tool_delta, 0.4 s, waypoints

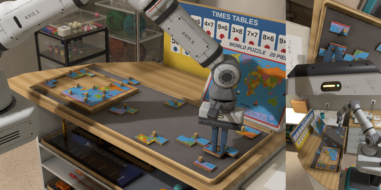R 204 629 964, 0 100 0, -94 0 34, 10. Base. Camera 667, 0 44 90, 100 0 0

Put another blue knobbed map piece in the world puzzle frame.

R486532445499500512496 B500500500
